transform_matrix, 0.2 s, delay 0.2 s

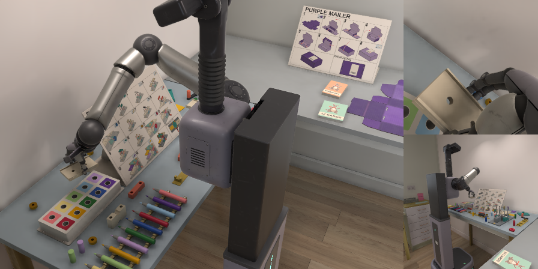R 452 112 137, 1 0 -100, 95 -31 1, 51, tips 13 6 105, 20 70 105, 6 70 105, -8 36 47. Base. Camera -362 842 1007, 37 -72 -59, -89 -46 0
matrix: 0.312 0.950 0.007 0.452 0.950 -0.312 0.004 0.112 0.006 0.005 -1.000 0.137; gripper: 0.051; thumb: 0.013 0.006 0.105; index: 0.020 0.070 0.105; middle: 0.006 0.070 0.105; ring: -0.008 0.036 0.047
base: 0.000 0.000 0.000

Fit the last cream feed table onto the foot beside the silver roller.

matrix: 0.313 0.950 0.000 0.425 0.950 -0.313 0.001 0.112 0.001 0.000 -1.000 0.143; gripper: 0.036; thumb: 0.014 0.025 0.104; index: 0.019 0.062 0.105; middle: 0.005 0.062 0.103
